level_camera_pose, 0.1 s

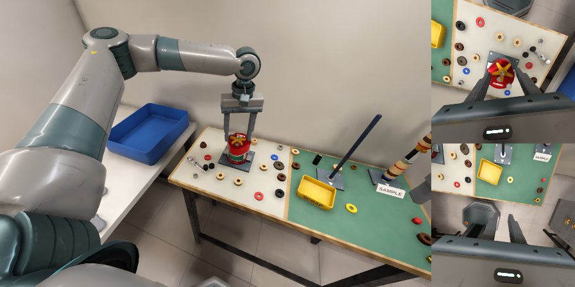R 388 271 149, 0 100 0, 93 0 -37, 29. L 82 399 472, 0 100 0, -100 0 -5, 72. Base. Camera 1319, 0 68 74, 100 0 0
R597568287500600500593500463029 L520600368500600500400500495072 B500500500

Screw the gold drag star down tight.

L520600368500600500423500436072
